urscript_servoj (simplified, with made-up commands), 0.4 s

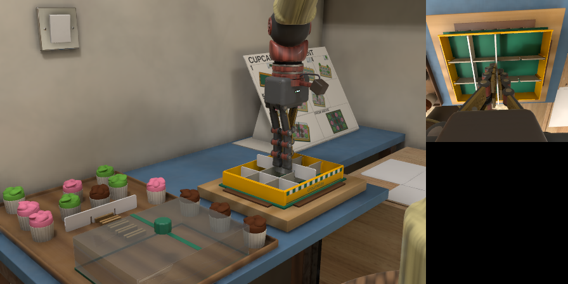R joints 67 48 19 58 0 55 -43, 327 -694 81, -1 1 -100, -41 -91 0, 2. Torso joints 278. Camera 125 243 393, 35 -89 -28, -93 -36 0
servoj([1.1668, 0.8400, 0.3354, 1.0076, -0.0026, 0.9631, -0.7418])
rq_move(252)
set_torso([0.278])

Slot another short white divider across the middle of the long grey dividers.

servoj([1.1661, 0.8520, 0.3405, 1.0043, -0.0010, 0.9468, -0.7420])
rq_move(255)
